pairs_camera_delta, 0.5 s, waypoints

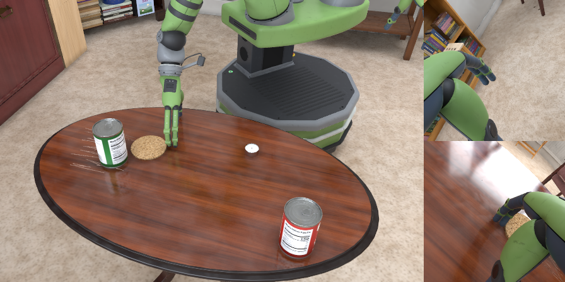R -104 -40 1155, 1 76 65, -8 65 -76, 118, tips 15 -28 141, 23 111 144, 7 109 144. L 553 -302 1132, 0 77 64, -49 -56 67, 118, tips 15 27 141, 23 -110 144, 6 -110 144. Camera 1197, 0 -77 -64

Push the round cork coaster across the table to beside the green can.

R: position x=+7 y=-47 z=+56 rotation rx=-0.5 ry=-0.2 rz=+0.0 thumb thumb_x=+0 thumb_y=+0 thumb_z=+0 index index_x=+0 index_y=+0 index_z=+0 middle middle_x=-1 middle_y=+1 middle_z=+1 | L: position x=+0 y=+0 z=+0 rotation rx=+0.0 ry=+0.0 rz=+0.0
